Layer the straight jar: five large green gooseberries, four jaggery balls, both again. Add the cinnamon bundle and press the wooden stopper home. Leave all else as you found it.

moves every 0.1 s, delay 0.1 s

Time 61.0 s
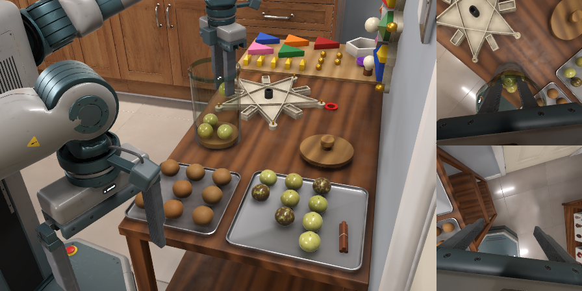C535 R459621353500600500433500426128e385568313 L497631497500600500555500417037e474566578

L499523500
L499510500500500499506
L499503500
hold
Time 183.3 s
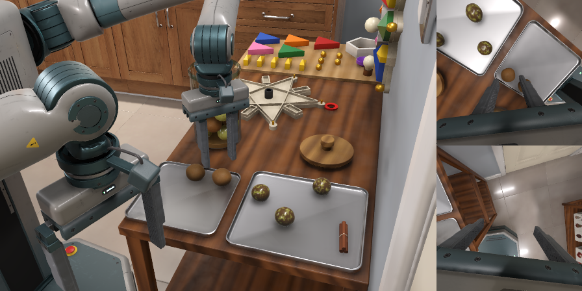C535 R459621353500600500433500426128e385568313 L493643446500600500409500459051e493563530

L501532503
L501530502
L500521502
hold
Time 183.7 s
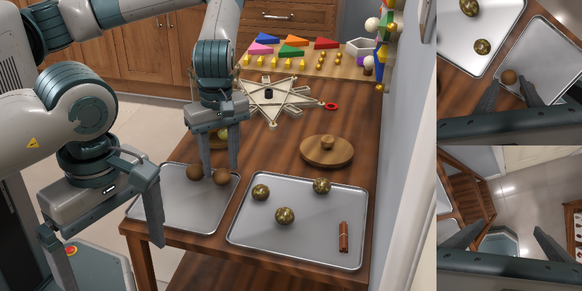C535 R459621353500600500433500426128e385568313 L493653446500600501409501459051e495568529

hold
L499500501500499500497
L499499500500499500496
L499499500500500500497
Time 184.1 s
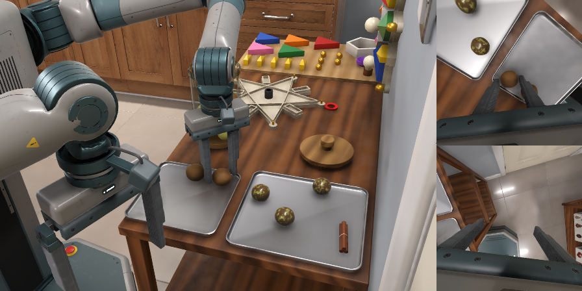C535 R459621353500600500433500426128e385568313 L493655447501600501409501459047e495569529

hold
L499499500500500500497
hold
L499499501500500500497
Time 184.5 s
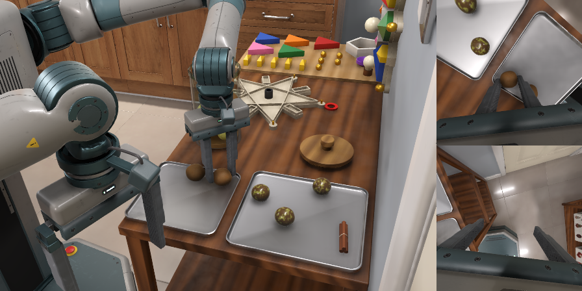C535 R459621353500600500433500426128e385568313 L493655447500600501409501459043e495569529

hold
L499496501
L500484500
L500468501499501500500e496482502
L499453503499506500500
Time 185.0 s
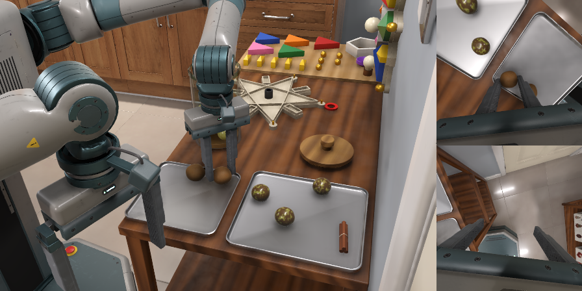C535 R459621353500600500433500426128e385568313 L493651447500600501409500459043e494567530

L498443508499513500500
L497439514499518501500
L497438521498521501500
L497440527498522501500
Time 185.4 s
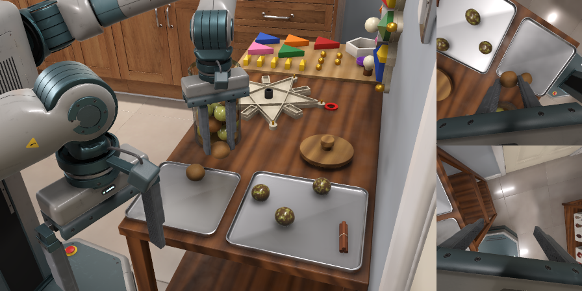C535 R459621353500600500433500426128e385568313 L493632450500600499403499475043e491558536

L497441530498523500500e486480531
L497442532499523500500
L496443533499523500500
L495448538498523500500
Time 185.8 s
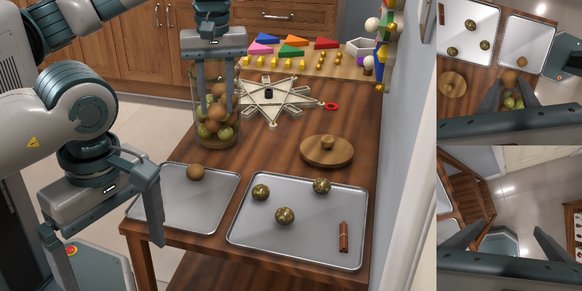C535 R459621353500600500433500426128e385568313 L492614460499600497400499500043e487552547

L493455545498523500500
L491466552498523500500
L490477556499522500500e479508547
L490487552499520500500e479510544
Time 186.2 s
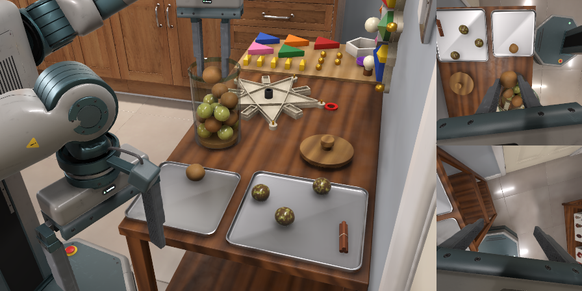C535 R459621353500600500433500426128e385568313 L490601475498600494403500526043e481553561

L491494545499516500500
L493498529499511500500
L496499515
hold
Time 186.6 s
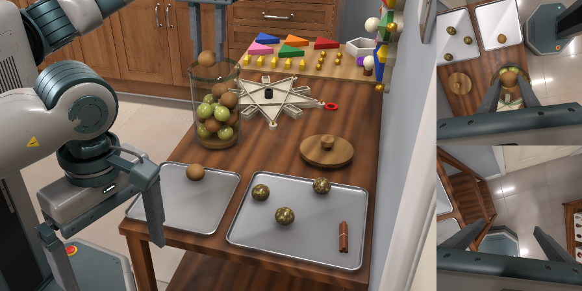C535 R459621353500600500433500426128e385568313 L489600487497600493408500540043e476556572

L499499501501500500500
hold
hold
L499514499500498500500
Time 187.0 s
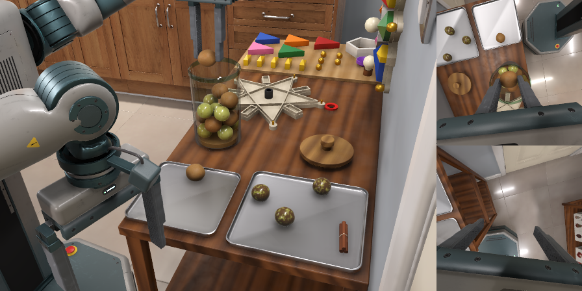C535 R459621353500600500433500426128e385568313 L489600487497600494408500540043e476556572

L500530499500497500500
L500547498500496500500
L499554498500496500500
L498551498e503519504
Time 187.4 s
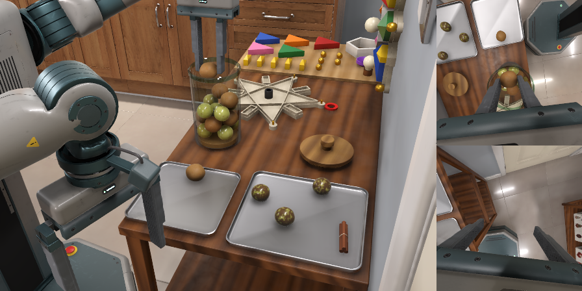C535 R459621353500600500433500426128e385568313 L489613487497600494407500537043e477561573

L498542498
L498527499
L498515499500500500505
hold
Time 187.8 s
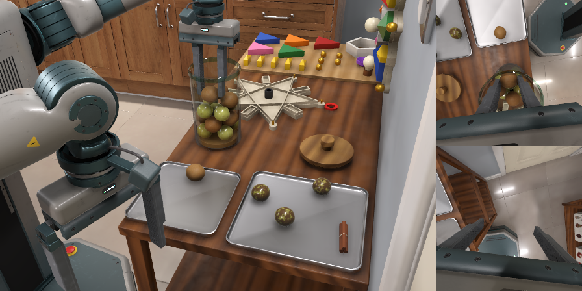C535 R459621353500600500433500426128e385568313 L489624486497600494407500536048e477565574

hold
L499500500
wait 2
L499483502
L499466503499500499500
